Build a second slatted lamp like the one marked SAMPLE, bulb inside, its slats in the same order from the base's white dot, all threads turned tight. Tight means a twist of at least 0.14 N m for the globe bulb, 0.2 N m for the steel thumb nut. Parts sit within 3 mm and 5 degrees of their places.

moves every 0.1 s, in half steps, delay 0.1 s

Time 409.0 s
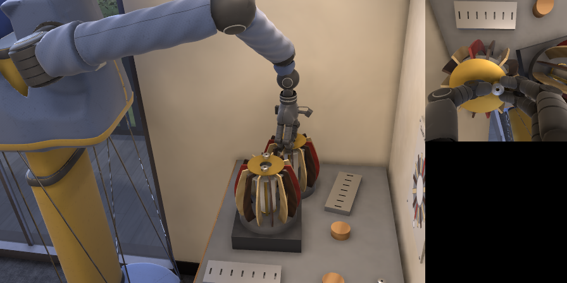C531 R547714595500600500442500418012t500482658i515516659m485516660e500564518

R500498500500602500500
R499498498500602500500
R499498498500604500500
R499498498499604498500e501542485
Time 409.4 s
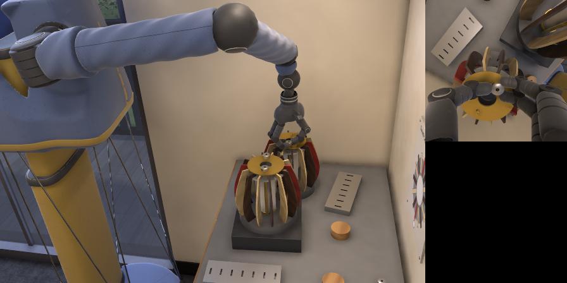C531 R547714594500600500402500482011t500482658i515515659m485516660e500574511

R499498498499604498500
R497498497500602500500
R497498497500600500500
R497498497500598500500e499540490
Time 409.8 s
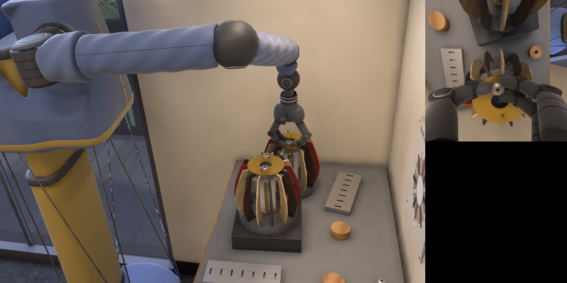C531 R547714594500600500417500556011t500482658i515515659m485516660e500583506

R497498499500598500500
R496498499500598500500
R496498499500600500500e499534492
R496498499498598501500
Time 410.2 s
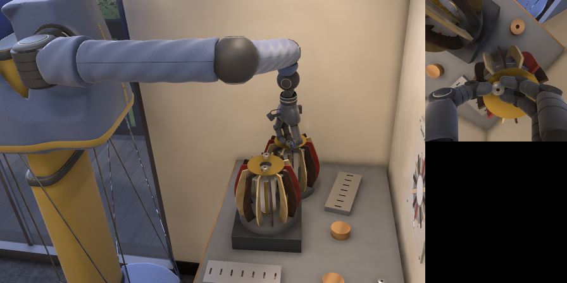C531 R547714593500600500476500597011t500482657i515515659m485517660e500591503

R496498499498600501500m500487493
R496498499500600500500
R496498501500600500500e495534493
R496500501499600498500
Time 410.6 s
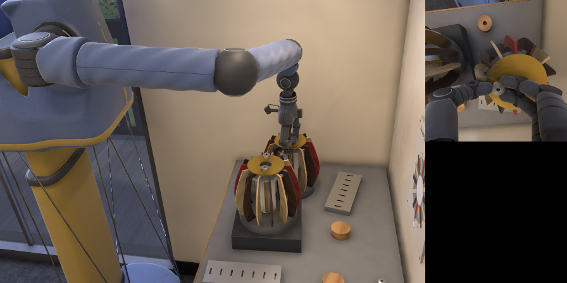C531 R546714594500600500548500588011t500483657i515516660m485517660e499599501

R496498501499598498500
R496498501500598500500e497530499
R498498501500584500500
R497498499500546500500
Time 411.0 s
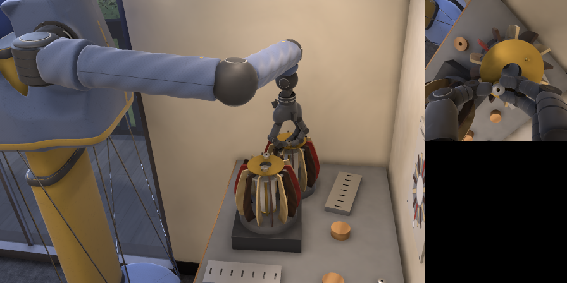C531 R546714594500600500594500534011t500483657i515515659m485517660e498605501

R499498498500514500500
hold
hold
R499498503
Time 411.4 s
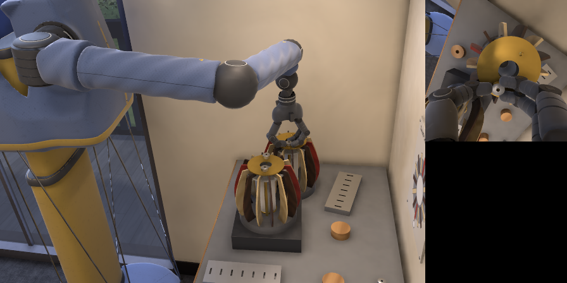C531 R546714594501600500598500522011t500483657i515515659m485517660e498606501

hold
hold
hold
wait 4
R499498503500496500500t500509495i500493497m500489495e500494500
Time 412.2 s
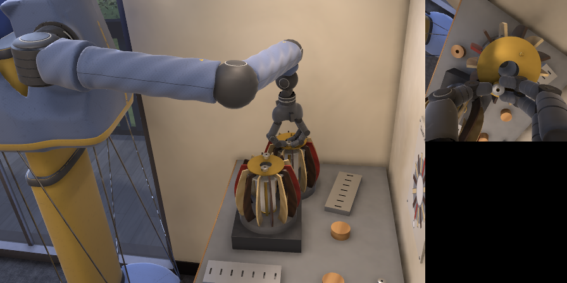C531 R546714594501600500597500522011t500483657i515515659m485517660e498606501

R498498501500490500500t500504498i500497499m500495498e503480503
R498498501500482500500t500499500i500501500m500501500e504468505
R498498501500476500500t500498500i500502500m500502500e508450512
R499494503500462500500t500497500i500503500m500503500
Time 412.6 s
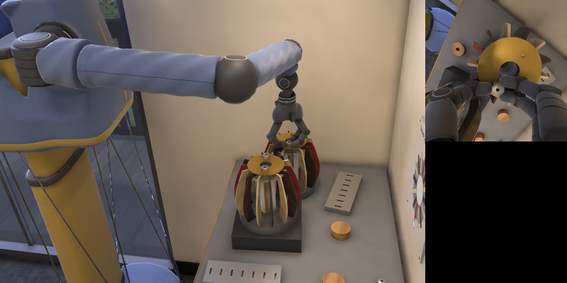C531 R546714594501600500595500530013t500481658i515515660m485517660e499602501

R498490501500444500500t500496500i500504500m500504500
R500488500501424502500t500495500i500506500m500505500e505412521
R500490500501410502500t500497501i500506500e506404530
R501488502500404500500i500504500m500501500e503442520
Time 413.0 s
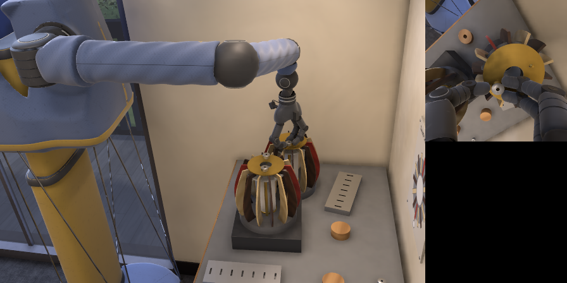C531 R546714593500600500576500565021t500477658i515520660m485522660e500589504

R499496503500402500500i500501500e502466516
R501498502500400500500
R501498502500400500500
R501498504500398500500e502466523
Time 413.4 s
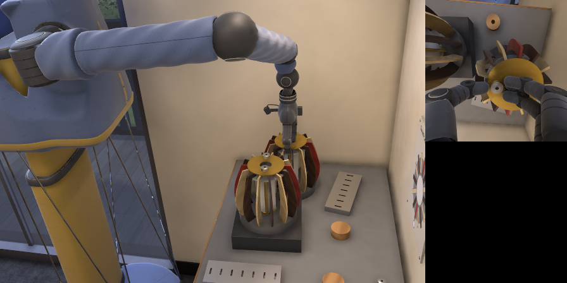C531 R547713593500600500513500599025t500475659i515523660m485523660e500577508

R503502503500398500500
R501504504500418500500
R499506503500458500500
R498506501e503516501
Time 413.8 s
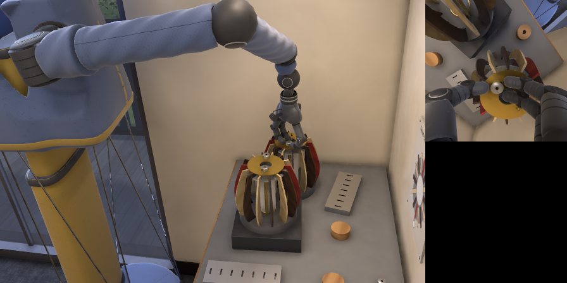C531 R547714593500600500445500584025t500475659i515523660m485523660e500571512

Re502516499
R498502501500500500500
Ri500500501
Rm500500501
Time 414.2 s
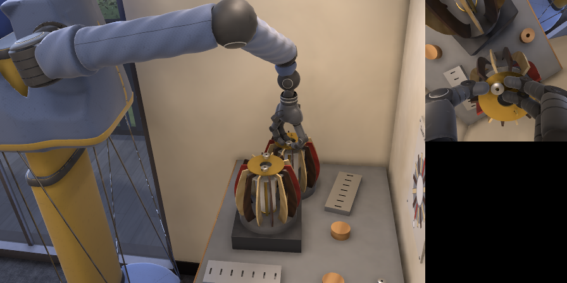C531 R547714593500600500441500581024t500476658i515523659m485523659e500571512

Rt500504501i500496501m500496501
R497498503
Rt500504500i500495500m500495500
R498498501499502498500t500499500i500495500m500495500
Ri500495500m500495500
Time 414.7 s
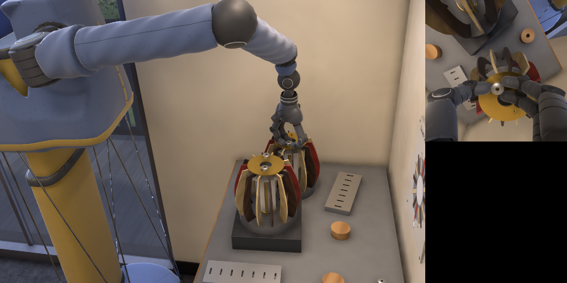C531 R547714593500600500441500581017t500479659i515519660m485518660e500571512

R497498503500502500500t500500499i500499499m500499499
R499498503500504500500t500507496i500495497m500495497
R498498501500508500500t500513493i500492495m500492495
R498498501500518500500t500514493i500490495m500490495
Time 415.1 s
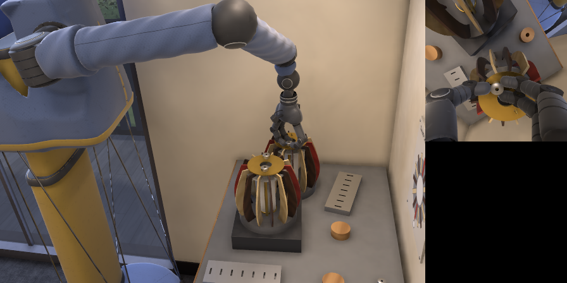C531 R547714593500600500443500582014t500480658i515517659m485516659e500571512

R497496503500538500500i500490495m500490495
R497496503500560500500t500513494i500489495m500488495
R497496503500582500500
R497496503500596500500i500491496e501544485
